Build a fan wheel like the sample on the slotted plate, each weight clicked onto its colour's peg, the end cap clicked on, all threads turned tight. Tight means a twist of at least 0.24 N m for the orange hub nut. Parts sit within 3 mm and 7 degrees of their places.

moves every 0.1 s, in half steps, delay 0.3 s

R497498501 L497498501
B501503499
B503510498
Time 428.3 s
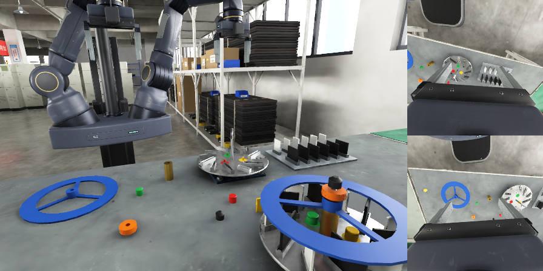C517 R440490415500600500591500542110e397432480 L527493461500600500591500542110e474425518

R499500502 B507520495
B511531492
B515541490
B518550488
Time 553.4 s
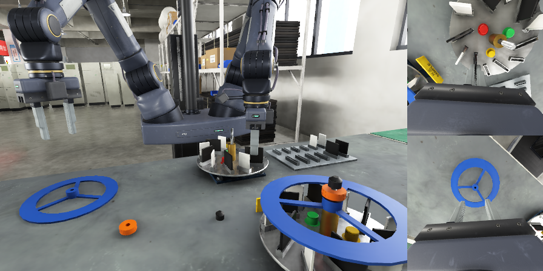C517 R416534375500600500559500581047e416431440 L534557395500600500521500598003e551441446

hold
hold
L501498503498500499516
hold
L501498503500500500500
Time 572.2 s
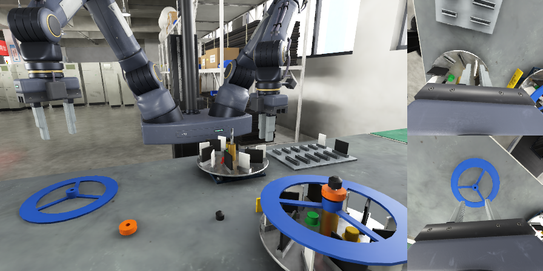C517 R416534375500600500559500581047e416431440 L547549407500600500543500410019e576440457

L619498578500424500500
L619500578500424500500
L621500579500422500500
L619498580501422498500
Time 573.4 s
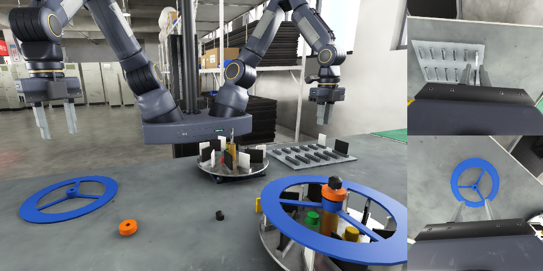C517 R416534375500600500559500581047e416431440 L609549447500600500597500526019e582432491

L499524502
L499512502
hold
hold
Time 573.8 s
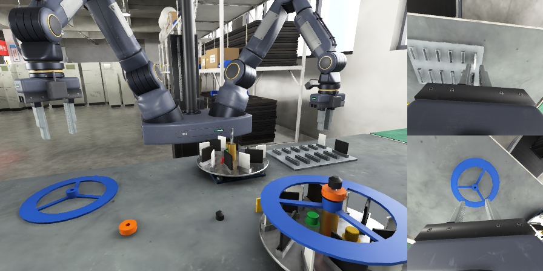C517 R416534375500600500559500581047e416431440 L609555447500600500596500528019e585434488

hold
L499506502
L496516502
L498528503
L499532502
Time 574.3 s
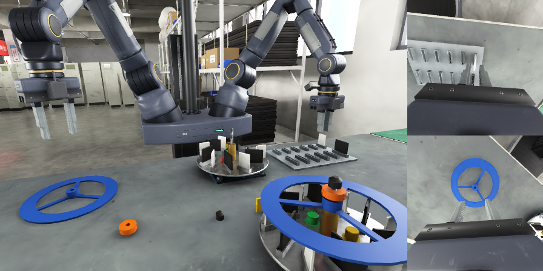C517 R416534375500600500559500581047e416431440 L609557447500600500596500527019e586435487

L501528503
L499518502500500500481
L499508502
hold
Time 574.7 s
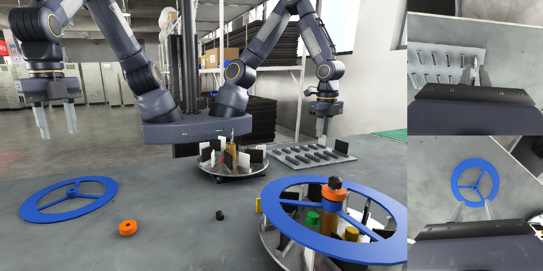C517 R416534375500600500559500581047e416431440 L609563447500600500596500527019e588437483

hold
hold
hold
hold
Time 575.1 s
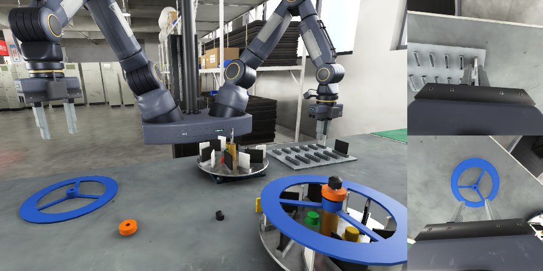C517 R416534375500600500559500581047e416431440 L609564447500600500596500528006e589438482

L499486502
L499470502
L499448502
L493436500500502500500
L474450492500506500500
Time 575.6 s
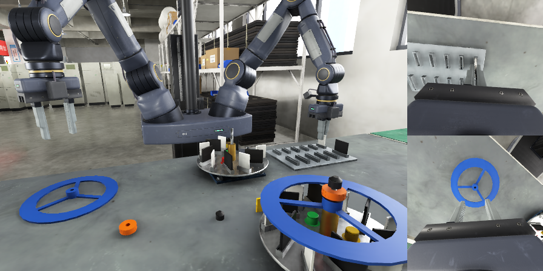C517 R416534375500600500559500581047e416431440 L609563448500600500596500527003e589438483

L448472484500510500500
L413492474500516500500
L386496465500522500500
L370498459499526502500
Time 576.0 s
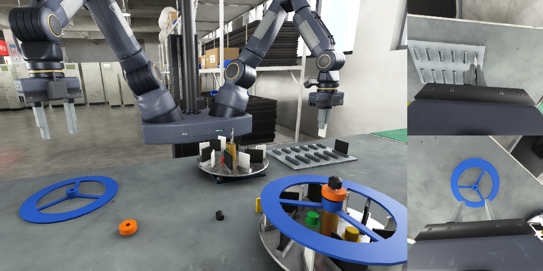C517 R416534375500600500559500581047e416431440 L606552446500600500597500525003e582432489

L364498457499526502500e487498466
L366500458499524502500e486502456
L362500458500526500500e481504443
L364500457500526500500
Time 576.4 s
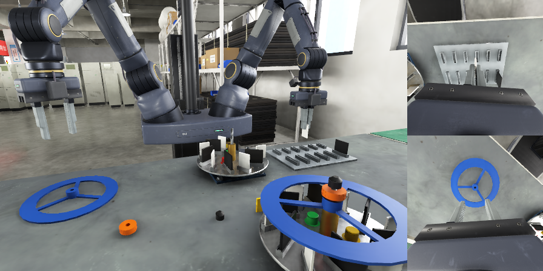C517 R416534375500600500559500581047e416431440 L583551439500600500600500510003e578430485

L369500458499526502500
L376500461499524502500
L398498468499520502500
L427498479499514502500
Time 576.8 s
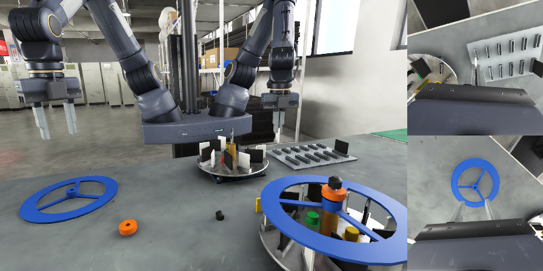C517 R416534375500600500559500581047e416431440 L559551431501600500600499494003e574431476

L464500489
L487500498502502501500
hold
L502506501
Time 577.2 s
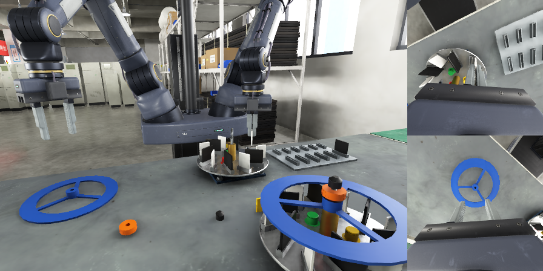C517 R416534374500600500559500581047e416431440 L537551424500600500598499480003e567433464

L502512501
hold
hold
hold
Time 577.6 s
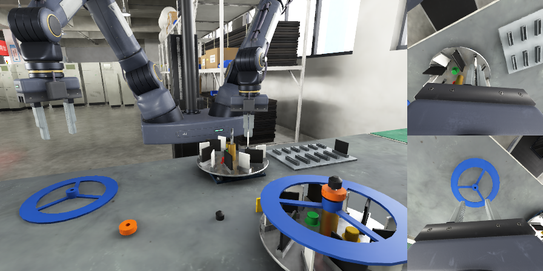C517 R416534375500600500559500581047e416431440 L535552423500600501598500479003e566434462

hold
L501500503
L501502503
L499504504
L498506503
L499508502
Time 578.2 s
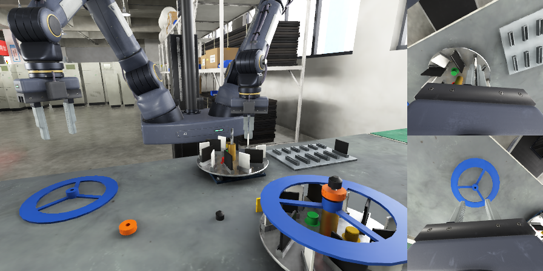C517 R416534375500600500559500581047e416431440 L536553423500600500598500479003e566434462

L501510503
L501512503
L501512503
L501512503
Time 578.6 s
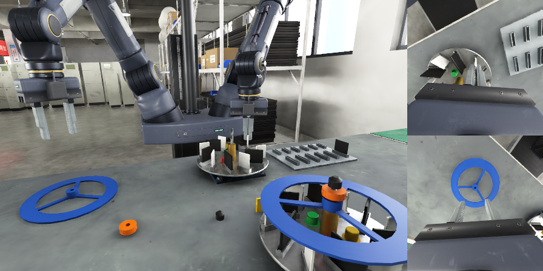C517 R416534375500600500559500581047e416431440 L535555423500600501598500479003e566434460

hold
hold
hold
hold
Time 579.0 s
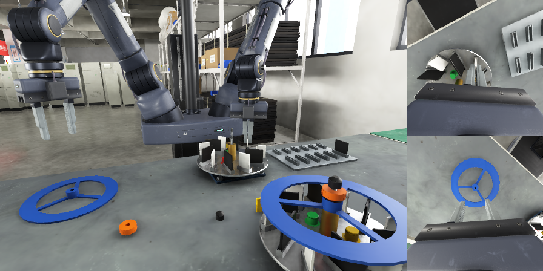C517 R416534375500600500559500581047e416431440 L535557423500600500598500479003e565435458

hold
L502500504
hold
hold
L502500504500500500516
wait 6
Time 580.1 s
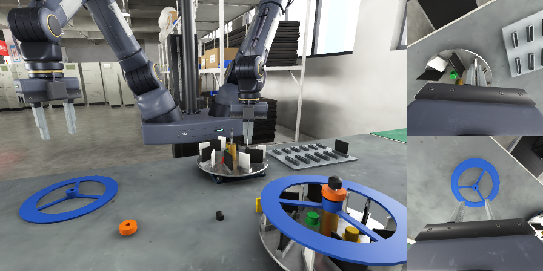C517 R416534375500600500559500581047e416431440 L535557424500600500598500479007e565435458

hold
L499492502
L499480502
L502466501
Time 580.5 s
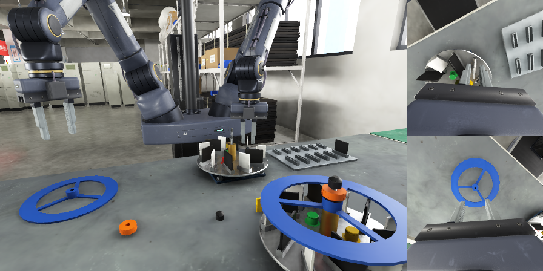C517 R416534375500600500559500581047e416431440 L535558424500600500598500479019e565435458

L506460502
L522464503500496500500
L553480505500492500500
L587494504500486500500
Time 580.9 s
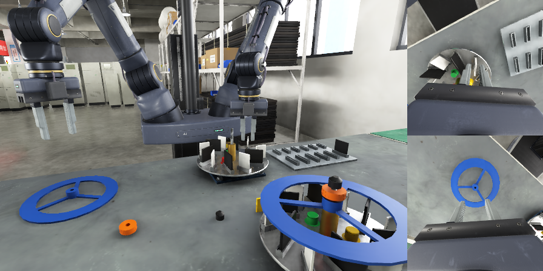C517 R416534375500600500559500581047e416431440 L535554424500600500598500479019e566434461

L618500506500480500500
L635498506498476499500
L640498509498474499500
L640500509500474500500
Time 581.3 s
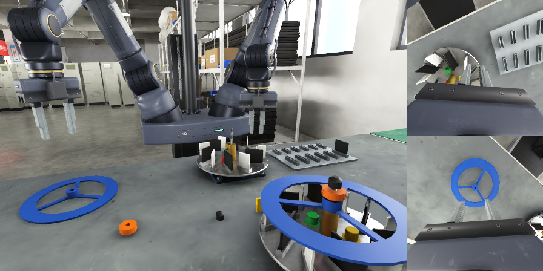C517 R416534375500600500559500581047e416431440 L545549424500600500599500484019e570432469

L642500509500474500500
L644500507501476498500
L641498508499476497500
L632498506501476498500
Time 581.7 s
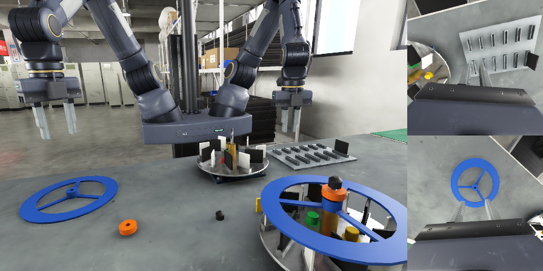C517 R416534375500600500559500581047e416431440 L573549425499600500600501502019e578432478

L622498507500478500500
L596500506500484500500
L555500504498490499500
L526506501
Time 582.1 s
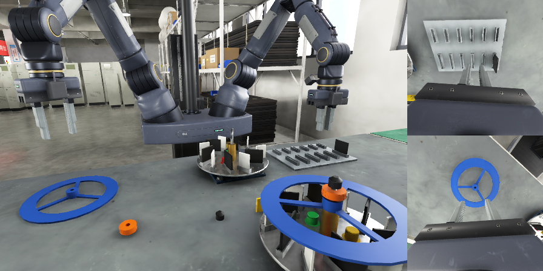C517 R416534375500600500559500581047e416431440 L601549427500600500598500519019e584435480

L507520500
L502532501
L498534503
L499524502
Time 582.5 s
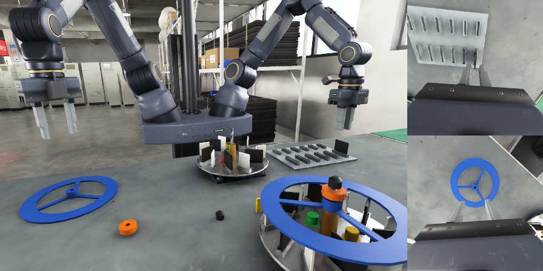C517 R416534375500600500559500581047e416431440 L615550427500600500596500527019e589439478

hold
hold
L499498502
hold
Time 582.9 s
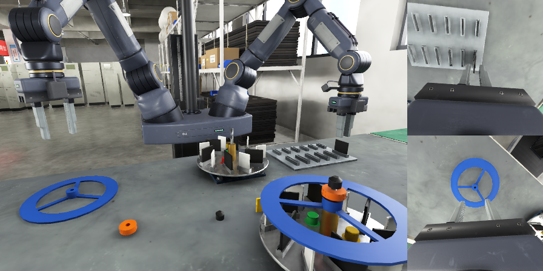C517 R416534375500600500559500581047e416431440 L615556427500600500596500527019e591441476

L499502502
L498510499e509508497
L498522499
L497530501
L499532502
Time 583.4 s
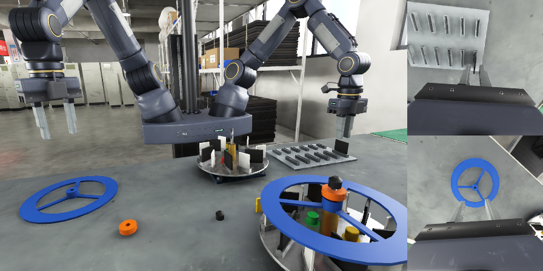C517 R416534375500600500559500581047e416431440 L615557427500600500596500527019e591441476

L499524502
L499514502500500500481
L499504502
hold
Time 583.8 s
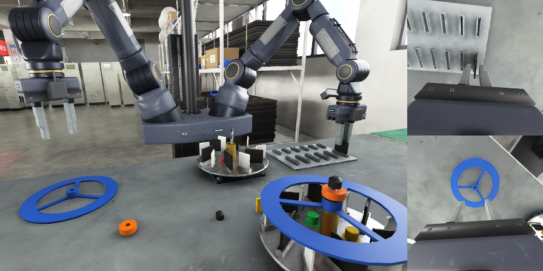C517 R416534375500600500559500581047e416431440 L615563427500600500596500527019e593444474

hold
hold
hold
L499492502
